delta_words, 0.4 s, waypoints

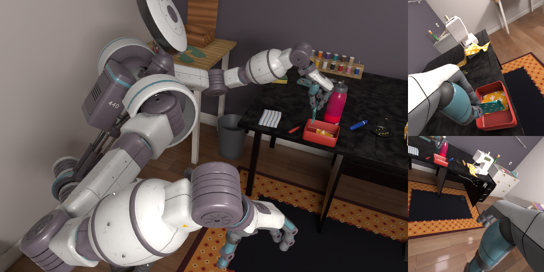R 132 610 473, 0 100 0, 90 0 43, 119, tips 21 -14 152, 30 130 154, 6 130 155. L 543 738 1359, 0 100 1, -99 0 15, 0, tips 21 -44 153, 25 -65 155, 9 -56 78. Base. Camera 1643, 3 56 83, 100 -5 0

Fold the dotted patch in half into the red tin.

R right 0 tipaway 0t500500500i500500500 L right 3 down 2 near 8 cw 1t501491497i501509497m500500500
